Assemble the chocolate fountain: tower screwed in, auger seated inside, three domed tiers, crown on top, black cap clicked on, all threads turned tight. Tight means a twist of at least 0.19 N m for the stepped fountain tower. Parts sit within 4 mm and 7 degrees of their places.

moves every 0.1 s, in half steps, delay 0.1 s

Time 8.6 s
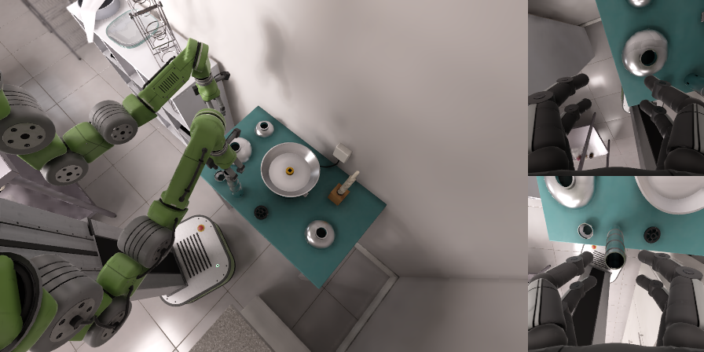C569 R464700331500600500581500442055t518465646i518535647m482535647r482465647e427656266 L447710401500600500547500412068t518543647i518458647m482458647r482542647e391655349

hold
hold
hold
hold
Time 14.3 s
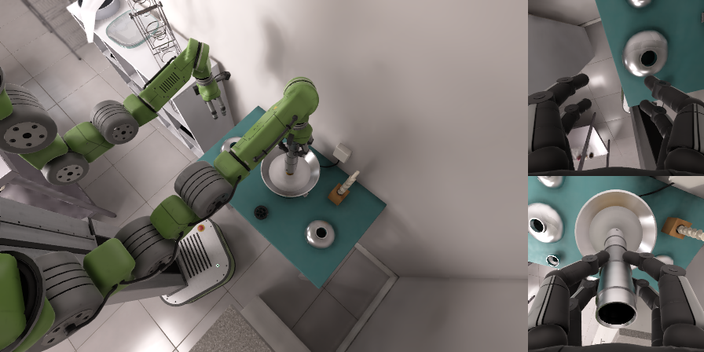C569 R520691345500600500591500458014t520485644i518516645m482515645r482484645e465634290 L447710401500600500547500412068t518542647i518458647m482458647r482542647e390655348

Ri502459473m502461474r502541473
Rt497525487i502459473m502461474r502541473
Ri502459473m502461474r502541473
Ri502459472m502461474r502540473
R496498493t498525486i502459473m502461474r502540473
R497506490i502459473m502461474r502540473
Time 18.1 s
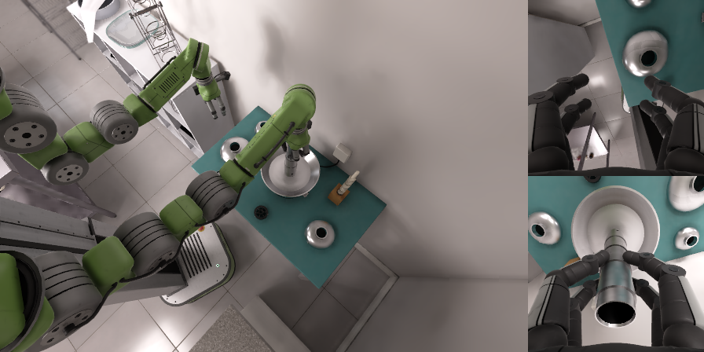C569 R520696345500600501459500591015t520485644i518516645m482515645r482484645e465650291 L447710401500600500547500412068t518543647i518458647m482458647r482542647e390655348

R498498492500610500500
R498498492500608500500
R498498494501608502500
R498500494499610503500t498520490i501468482m501469482r501532482
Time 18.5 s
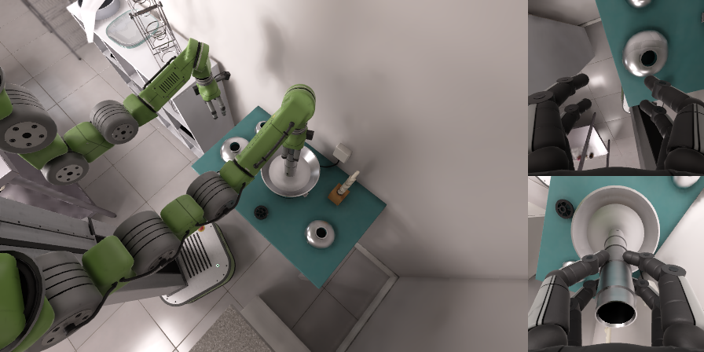C569 R520696345500600500536499593015t520485644i518516645m482515645r482484645e466651291 L447710401500600500547500412068t518543647i518458647m482458647r482542647e390655348

R498500494498610501500t499507497i500488495m500488495r500512495
R498500494500604500500t500499500i500501500m500501500r500500501
R498500494500566500500t500499500i500501500m500501500r500499500
R498500494501526502500t500499500i500501500m500501500r500499500
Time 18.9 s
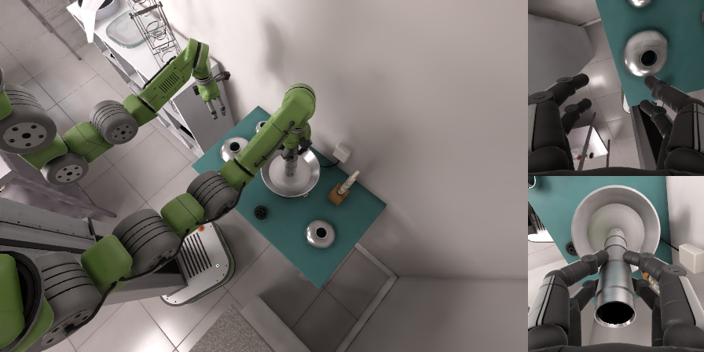C569 R520696345500600500591500541017t520484645i518517645m482516645r482483645e466651291 L447710401500600500547500412068t518543647i518458647m482458647r482542647e390655348

Rt500499500i500501500m500501500r500498500
Rt499495500i500505500m500506500r500495500
Rt499493501i500507501m500508501r500493501
Rt498491501i500508500m500508501r500493500
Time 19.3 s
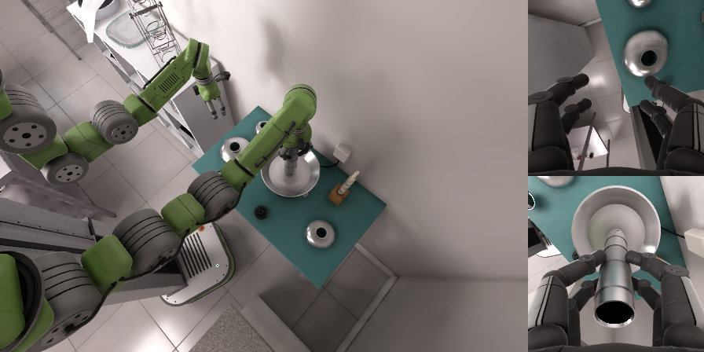C569 R520697344499600500595501530023t520481645i518520646m482519645r482480646e466650291 L447710401500600500547500412068t518543647i518458647m482458647r482542647e390655349

Rt499496501i500504501m500504501r500496501
R497498497500476500500t499499501
R497498497500434500500
R497498497502404499500i500499500
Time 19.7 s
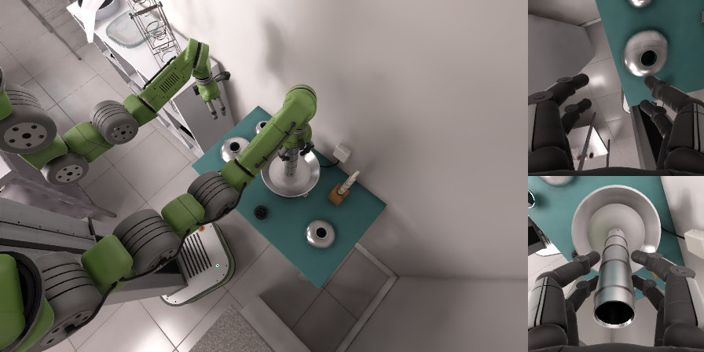C569 R520697344499600500593501536037t519474646i518527647m482526646r482474647e466650291 L447710401500600500547500412068t518543647i518458647m482458647r482542647e390655348

R497498497502392499500
R498498494500392500500
R499496496500390500500
R496498495500390500500
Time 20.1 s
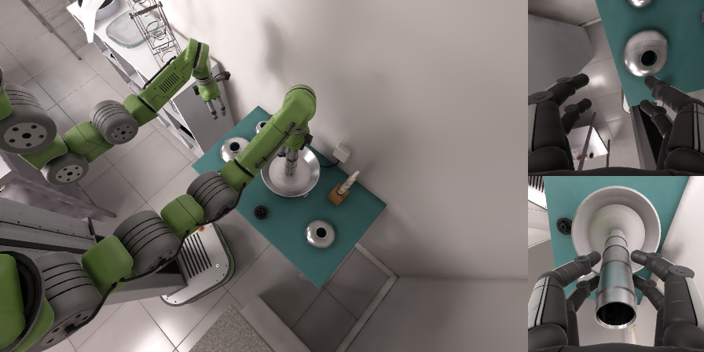C569 R520697344500600500546500589036t518474647i518526647m482526646r482474647e466650291 L447710401500600500547500412068t518543647i518458647m482458647r482542647e390655349

R497498497500392500500
R497498497500392500500
R499498496502392499500
R498498494500390500500
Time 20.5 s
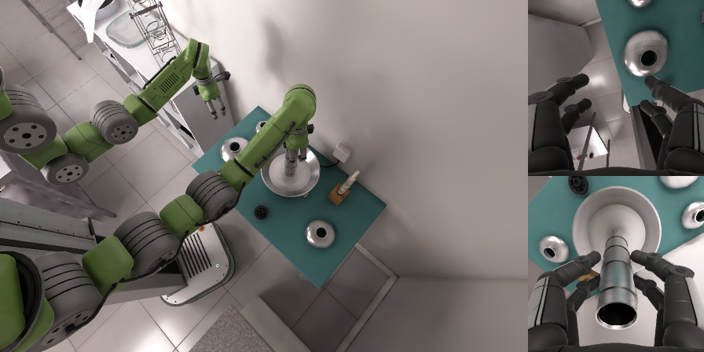C569 R520697345500600500469500595036t518474647i518526647m482526646r482474647e466649291 L447710401500600500547500412068t518543647i518458647m482458647r482542647e390655349

R498498494500390500500
R497498497500392500500
R497500497500392500500
R497498497500392500500
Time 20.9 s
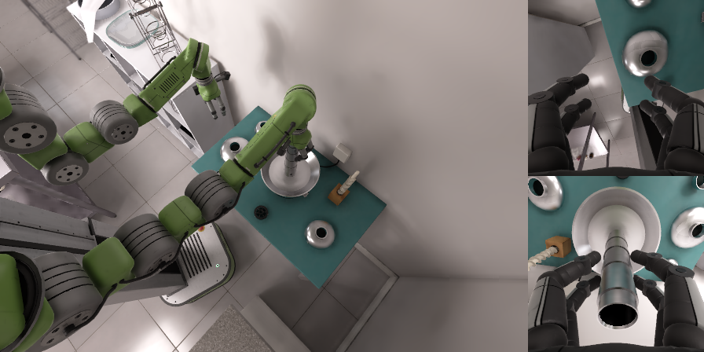C569 R520697344500600500411500546036t518474647i518526647m482526646r482474647e465648291 L447710401500600500547500412068t518542647i518458647m482458647r482542647e390655349

R499496496500392500500
R499496496502390499500
R499498496502390499500
R496500495500392500500
